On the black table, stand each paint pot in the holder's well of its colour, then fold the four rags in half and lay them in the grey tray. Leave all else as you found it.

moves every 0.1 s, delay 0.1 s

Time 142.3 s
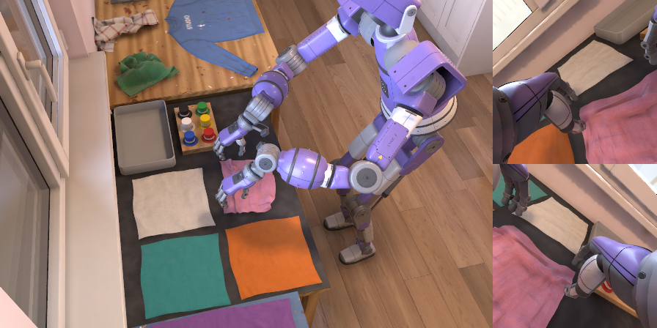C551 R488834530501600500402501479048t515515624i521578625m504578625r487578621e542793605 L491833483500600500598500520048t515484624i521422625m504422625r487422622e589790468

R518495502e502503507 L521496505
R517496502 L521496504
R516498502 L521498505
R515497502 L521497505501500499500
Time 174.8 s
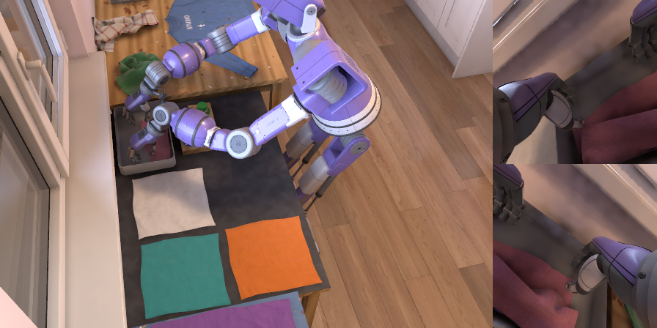C551 R399844579501600500403501474033t515523624i521571625m504571625r487571622e479791634 L409844537501600501597499525032t515477624i521429625m504430625r487429622e499792506

R506511502 L508511503
R507506503 L512505504
R506501502 L513501503e506505492
R505500501 L513501503
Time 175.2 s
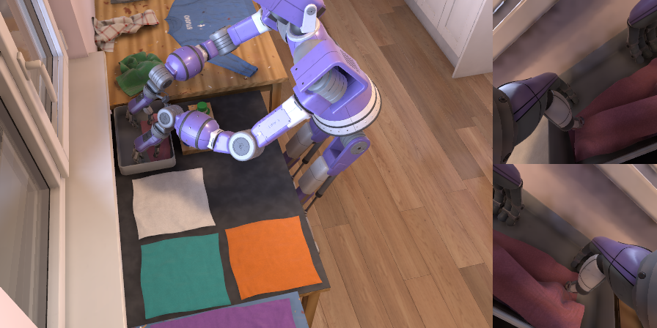C551 R401847579501600500403501474033t515523624i521571625m504571625r487571622e481792635 L412846538501600501597499525032t515477624i521429625m504430625r487429622e501794505

R504500501 L509500502
L506500502
R501500501
L501501500
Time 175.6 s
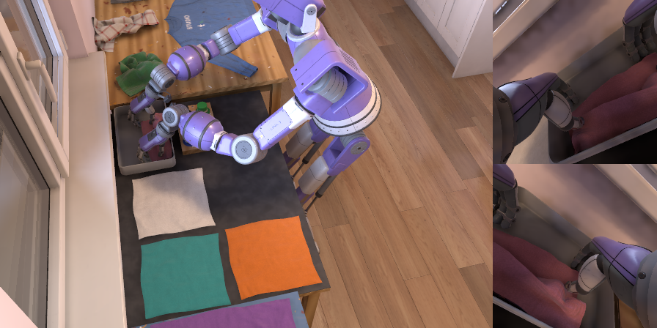C551 R402847580501600500403501475033t515523624i521571625m504571625r487571622e482793636 L416846539501600501597499525032t515476624i521429625m504430625r487429622e503796503

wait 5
R500501500 L500501500
R500502500 L500502500
hold
R500502500 L500502500
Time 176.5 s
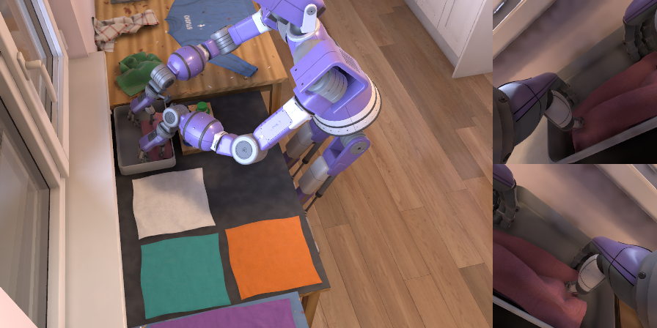C551 R402847580501600500403501475033t515523624i521571625m504571625r487571622e482793636 L416847539501600501597499525032t515476624i521429625m504430625r487429622e503796503

R500502500 L500503500
R500503500 Lt499501500
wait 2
Lt500501501
R501502500
Rm501500500
R500502500
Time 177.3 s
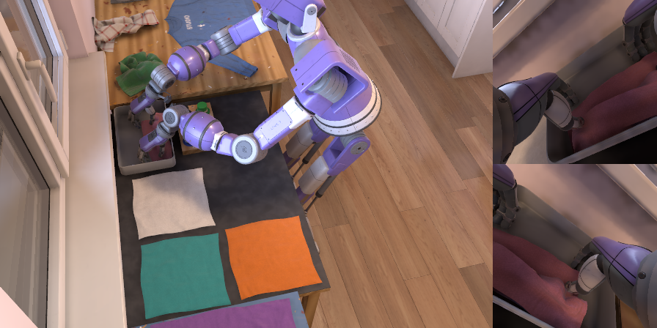C551 R402847580501600500403501475032t515523624i521570625m504571625r487571622e482793636 L416847539501600501597499525032t515476625i521429625m504430625r487429622e503796503

hold
Lt500502500
Rm499500500
Rt500500501
hold
Lt501502500
hold
Rt500499500 L501501500
L500500500499499499500
